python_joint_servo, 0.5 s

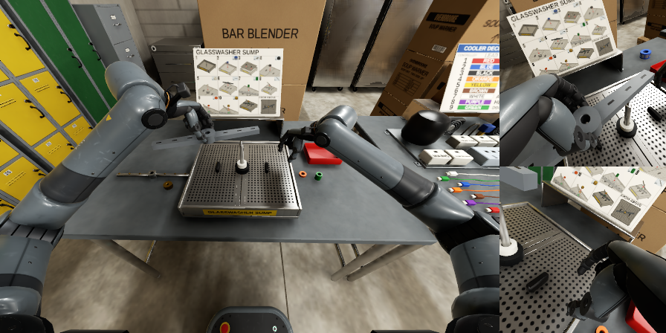R joints 39 56 -33 110 64 -65 38, 615 -139 140, -9 29 -95, 95 30 0, 29, tips 17 15 124, 26 78 125, 6 44 75, -13 40 66. L joints 40 54 -19 124 60 -85 61, 570 135 262, -1 -37 -93, -100 4 -1, 39, tips 17 -17 123, 26 -74 125, 6 -72 124, -14 -42 56. Torso joints 597. Base. Head 0 45. Camera 132 1 554, 71 0 -71, 0 -100 0
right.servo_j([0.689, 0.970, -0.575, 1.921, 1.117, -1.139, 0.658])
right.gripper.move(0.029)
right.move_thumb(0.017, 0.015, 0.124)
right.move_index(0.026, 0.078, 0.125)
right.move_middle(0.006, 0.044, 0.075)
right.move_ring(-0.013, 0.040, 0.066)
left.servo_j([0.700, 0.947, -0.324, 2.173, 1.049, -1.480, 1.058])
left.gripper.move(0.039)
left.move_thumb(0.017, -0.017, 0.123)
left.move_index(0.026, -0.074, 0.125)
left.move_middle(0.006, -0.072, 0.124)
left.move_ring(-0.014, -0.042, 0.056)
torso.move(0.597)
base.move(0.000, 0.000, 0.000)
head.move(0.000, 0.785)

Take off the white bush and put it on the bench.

right.servo_j([0.873, 0.754, -0.713, 1.862, 1.022, -1.203, 0.750])
right.move_middle(0.006, 0.043, 0.074)
left.servo_j([0.351, 1.073, 0.047, 2.155, 1.307, -1.414, 0.672])
left.gripper.move(0.024)
left.move_thumb(0.020, -0.046, 0.116)
left.move_index(0.025, -0.059, 0.121)
left.move_middle(0.006, -0.058, 0.120)
left.move_ring(-0.013, -0.042, 0.056)
base.move(0.000, 0.000, -0.001)
head.move(0.002, 0.784)
